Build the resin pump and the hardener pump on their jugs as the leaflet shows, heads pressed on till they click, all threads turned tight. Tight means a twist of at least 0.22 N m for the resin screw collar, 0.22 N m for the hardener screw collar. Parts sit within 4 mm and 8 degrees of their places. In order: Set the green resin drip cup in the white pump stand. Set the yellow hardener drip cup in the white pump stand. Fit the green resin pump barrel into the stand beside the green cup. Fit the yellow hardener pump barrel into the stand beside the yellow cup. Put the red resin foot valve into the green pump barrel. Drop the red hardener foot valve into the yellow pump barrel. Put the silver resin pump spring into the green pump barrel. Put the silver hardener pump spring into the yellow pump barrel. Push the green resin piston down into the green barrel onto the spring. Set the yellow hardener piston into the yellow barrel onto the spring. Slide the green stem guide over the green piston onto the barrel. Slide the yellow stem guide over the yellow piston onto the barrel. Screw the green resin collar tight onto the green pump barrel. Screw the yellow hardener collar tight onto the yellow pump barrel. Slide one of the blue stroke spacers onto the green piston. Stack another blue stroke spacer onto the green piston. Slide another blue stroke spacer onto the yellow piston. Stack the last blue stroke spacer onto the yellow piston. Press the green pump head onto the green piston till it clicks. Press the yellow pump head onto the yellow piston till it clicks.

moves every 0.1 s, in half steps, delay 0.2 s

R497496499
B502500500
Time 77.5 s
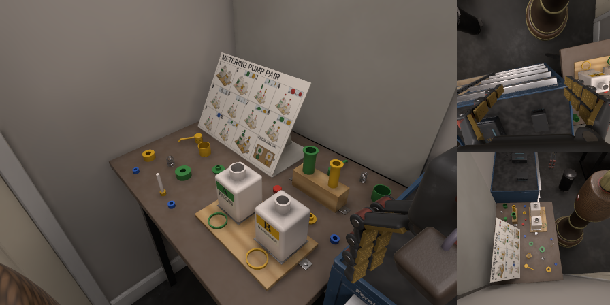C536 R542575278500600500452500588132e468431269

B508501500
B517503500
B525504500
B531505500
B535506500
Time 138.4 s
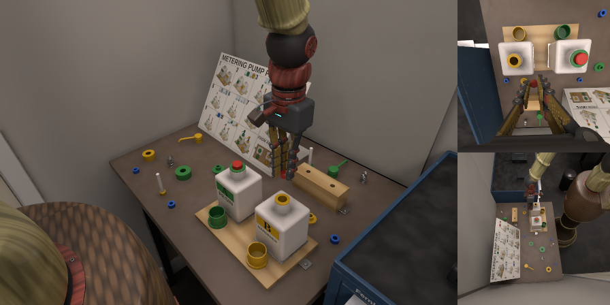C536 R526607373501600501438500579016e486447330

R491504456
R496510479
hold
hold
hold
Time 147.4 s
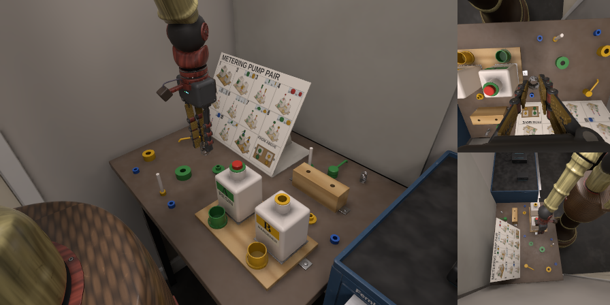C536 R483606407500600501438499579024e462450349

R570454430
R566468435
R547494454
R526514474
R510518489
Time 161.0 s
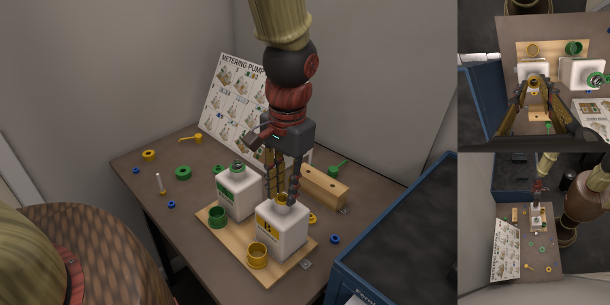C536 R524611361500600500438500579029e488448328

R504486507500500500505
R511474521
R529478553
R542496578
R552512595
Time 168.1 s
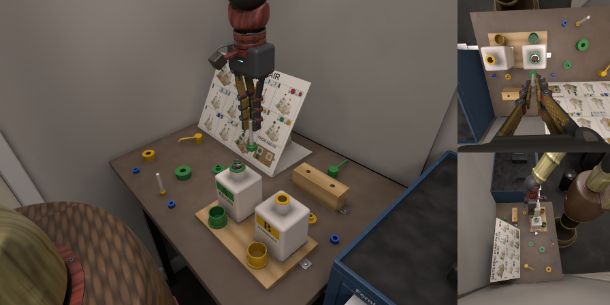C536 R507587395501600501438500579008e469439333

R490518492
hold
R501496497
hold
hold
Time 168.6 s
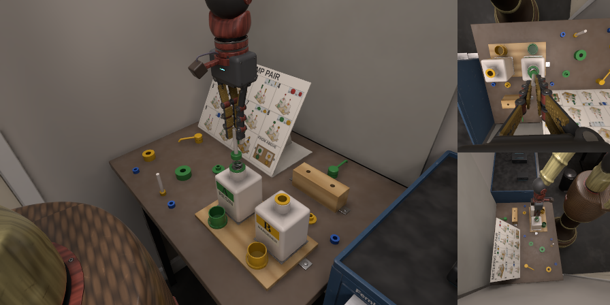C536 R502590392500600500438500579008e468439333

hold
R501504497
R500512496
R500516496
R500516496
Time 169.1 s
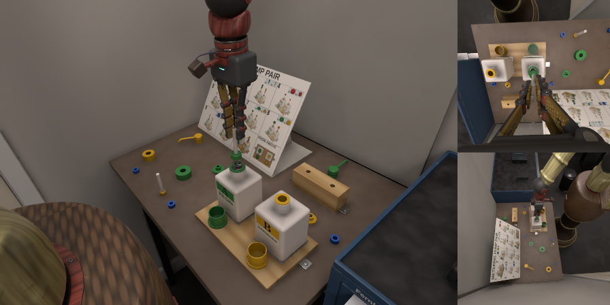C536 R502591392500600500438500579008e469440334

R500514496
R498514494
R498514497
R498516497
R498514497
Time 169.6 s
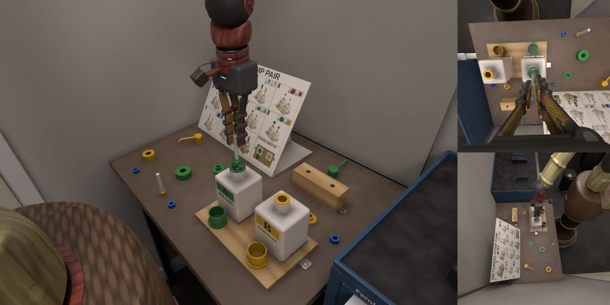C536 R502595392500600500438500579008e470442336

R498512497
R498510497
R500508496
R501504497
hold
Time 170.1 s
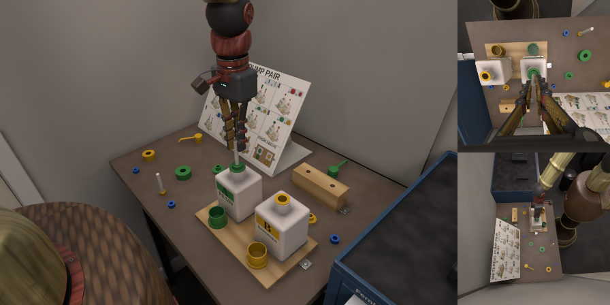C536 R502598392500600500438500579008e471444338

hold
R498498497
hold
R498502497
R498512497
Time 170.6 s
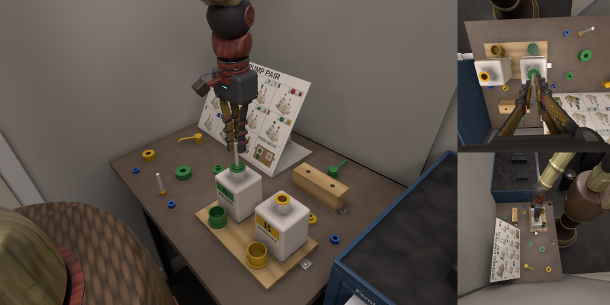C536 R502599392500600500438500579008e471444338

R500520496
R501524497
R501524497
R498524497
R497524495
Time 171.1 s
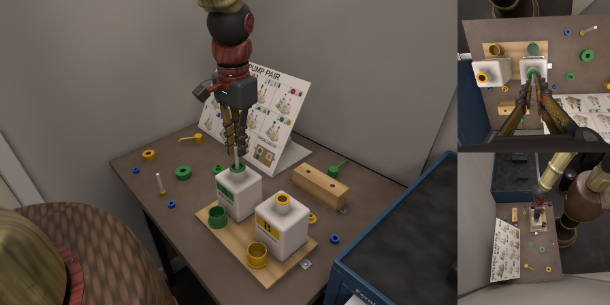C536 R502603392500600500438500579008e472447340

hold
hold
R497510492
R497500492500500500518
R497498492
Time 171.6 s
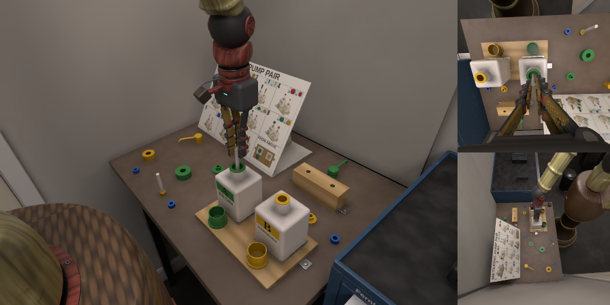C536 R502603392500600500438500579008e472447341

hold
hold
hold
R498496497
hold
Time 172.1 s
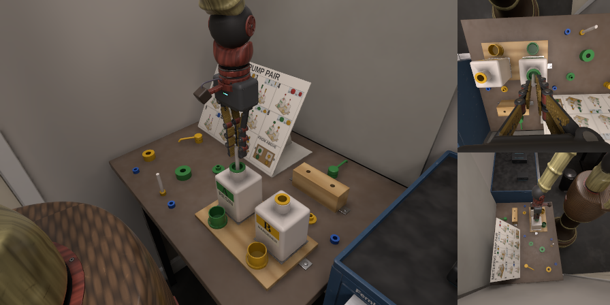C536 R502603392500600500438500579016e472447340

hold
hold
hold
R500478496
R498460497
R494440499
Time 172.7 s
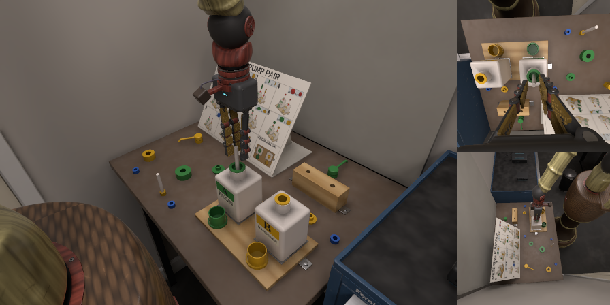C536 R502602392500600500438500579026e472446339

R484440501
R455456512
R425484524
R406516531
R405538529500500500500
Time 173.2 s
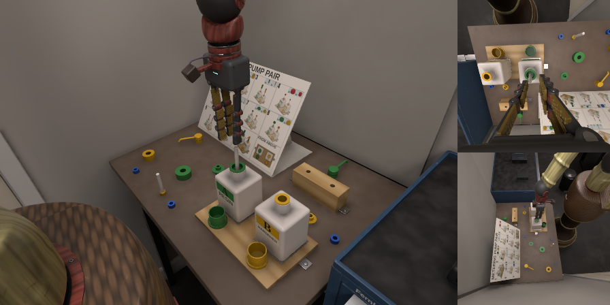C536 R494592394500600500438500579026e465440335

R408552527
R410556526
R410556526
R409558524
R411556528
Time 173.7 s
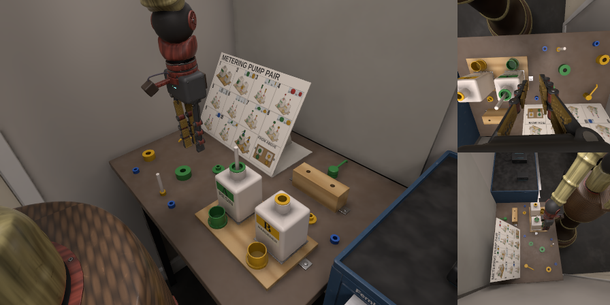C536 R471604402501600499438501579026e455447346

R411556528
R414554525
R422550523
R440538517
R460526511
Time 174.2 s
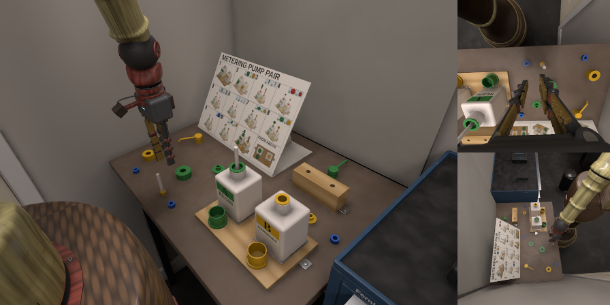C536 R449618409501600499438501579026e444457358

R479510504
hold
hold
R501498497
hold
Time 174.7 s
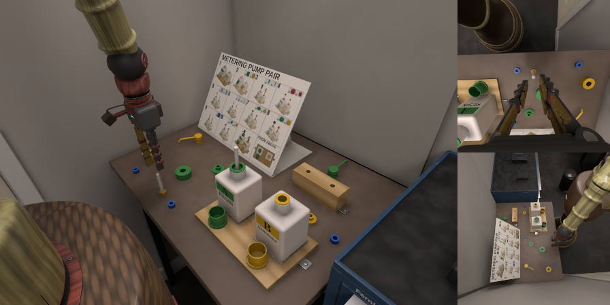C536 R444622411500600500438500579026e441460360

hold
R499516498
R499534498
R501544497
R500538500
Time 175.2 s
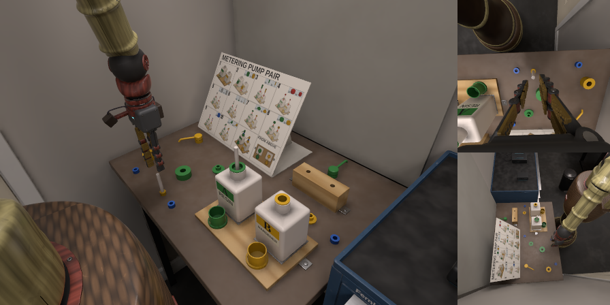C536 R444626411500600500438500579026e441463362

R501534497
R500530496
R498516497
hold
hold
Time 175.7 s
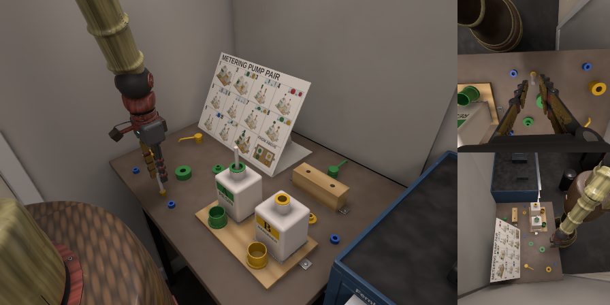C536 R444635412500600500438500579026e442470366

R501496497500500500474
hold
hold
hold
hold
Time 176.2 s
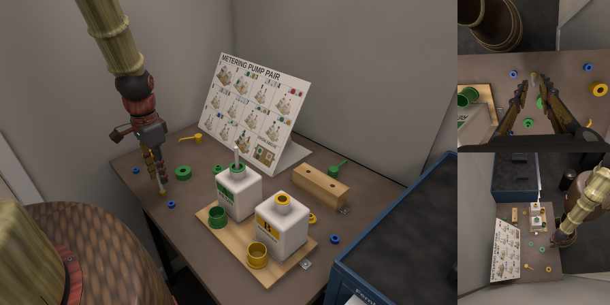C536 R444635412500600500438500579026e442470366

hold
hold
hold
hold
hold
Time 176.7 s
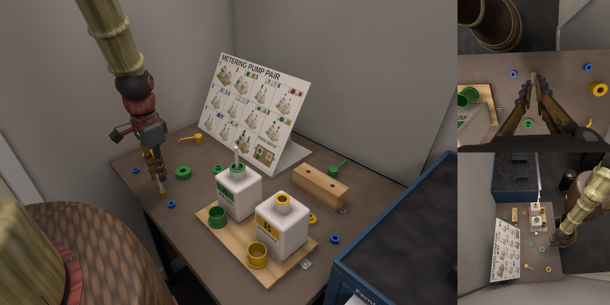C536 R444635412500600500438500579009e442470366

hold
hold
R500476496
R504452491
R522432474
